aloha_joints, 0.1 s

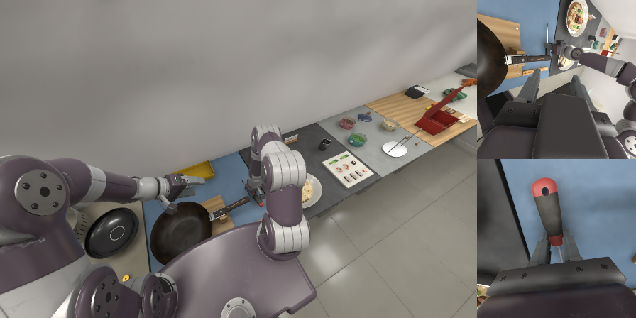R joints 17 43 51 85 0 1 -26, 354 -281 17, 1 0 -100, -15 99 0, 27. L joints -6 5 22 130 82 47 -62, 339 -4 340, 10 -73 -67, 1 -67 74, 61. Torso joints 876. Base. Camera 11 -32 884, 56 -25 -79, -41 -91 0
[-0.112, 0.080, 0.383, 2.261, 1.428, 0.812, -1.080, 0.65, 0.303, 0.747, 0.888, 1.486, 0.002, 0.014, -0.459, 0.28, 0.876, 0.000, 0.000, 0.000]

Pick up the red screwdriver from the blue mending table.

[-0.111, 0.072, 0.416, 2.245, 1.436, 0.811, -1.092, 0.65, 0.308, 0.724, 0.761, 1.554, 0.023, 0.209, -0.486, 0.00, 0.880, 0.000, 0.000, 0.000]
